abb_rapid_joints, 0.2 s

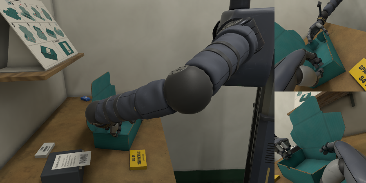R joints 8 17 -29 90 102 -32 -26, 488 27 65, -5 92 -38, 91 20 37, 93, tips -7 -11 117, 21 97 125, 5 98 125, -12 115 120, -31 112 97. L joints 62 67 -86 92 134 -47 -89, 480 266 70, 9 -22 -97, -13 96 -23, 4, tips 17 -54 118, 23 -72 125, 6 -74 125, -10 -43 56, -22 -42 51. Torso joints 725. Base. Camera 174 928 487, 29 -91 -31, -96 -29 -4
T_ROB_R: MoveAbsJ [7.9,17.3,-28.6,90.3,101.5,-32.2,-26.3], vmax, fine, tool0;
T_ROB_R: g_MoveTo 92.8;
T_ROB_R: Set_thumb [-7.2,-10.5,116.9];
T_ROB_R: Set_index [21.3,97.0,125.1];
T_ROB_R: Set_middle [4.5,97.5,125.3];
T_ROB_R: Set_ring [-12.0,114.6,120.1];
T_ROB_R: Set_little [-31.1,111.6,97.3];
T_ROB_L: MoveAbsJ [61.5,67.3,-86.4,91.6,134.2,-47.2,-89.3], vmax, fine, tool0;
T_ROB_L: g_MoveTo 4.0;
T_ROB_L: Set_thumb [17.0,-54.2,117.8];
T_ROB_L: Set_index [23.2,-72.4,125.3];
T_ROB_L: Set_middle [6.3,-74.0,124.8];
T_ROB_L: Set_ring [-10.4,-42.7,55.8];
T_ROB_L: Set_little [-22.1,-42.0,50.8];
Set_torso [724.6];
Set_base [0.0,0.0,0.0];

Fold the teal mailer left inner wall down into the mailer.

T_ROB_R: MoveAbsJ [8.1,17.3,-28.9,89.9,101.4,-32.2,-25.6], vmax, fine, tool0;
T_ROB_R: g_MoveTo 92.5;
T_ROB_R: Set_thumb [-7.4,-10.3,116.9];
T_ROB_R: Set_index [21.3,96.9,125.1];
T_ROB_R: Set_ring [-15.2,112.2,121.2];
T_ROB_R: Set_little [-31.0,111.8,97.8];
T_ROB_L: MoveAbsJ [61.4,67.3,-86.4,91.2,134.1,-47.3,-89.4], vmax, fine, tool0;
T_ROB_L: g_MoveTo 5.7;
T_ROB_L: Set_thumb [17.0,-52.7,118.4];
T_ROB_L: Set_index [23.2,-74.0,125.3];
T_ROB_L: Set_middle [6.4,-75.5,124.8];
T_ROB_L: Set_ring [-10.7,-42.4,55.8];
T_ROB_L: Set_little [-21.6,-41.7,50.9];
